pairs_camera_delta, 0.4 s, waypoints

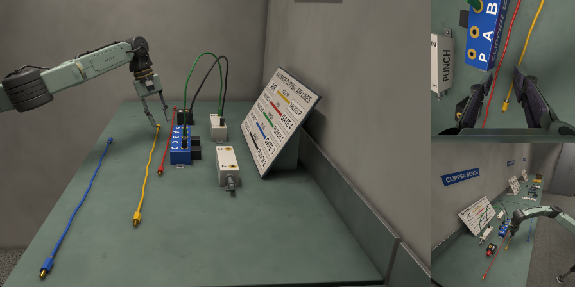R -193 -86 1204, 28 90 32, -92 35 -19, 40. Base. Camera 452, 2 -93 -38

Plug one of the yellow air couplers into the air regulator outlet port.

position x=-20 y=-39 z=+68 rotation rx=+8.5 ry=+4.6 rz=+19.7 | base forward=+0 left=+0 turn_left=+0.0
